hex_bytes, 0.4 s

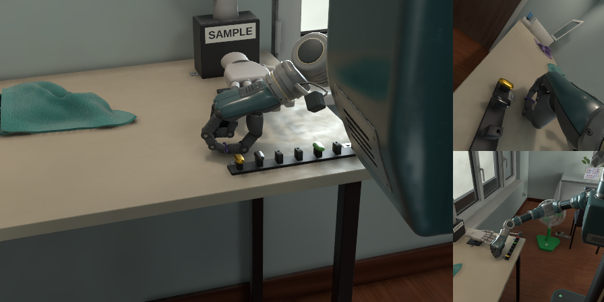R -16 534 1028, -30 95 6, -95 -30 -13, 0, tips 18 38 106, 19 54 107, 7 45 64, -10 42 57, -22 41 52. Base. Camera 534, -1 46 89, 100 2 0

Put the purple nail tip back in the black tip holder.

8017DB7E3800800800FFF7FA7C98177FD835811800800800800800800800800800800800800
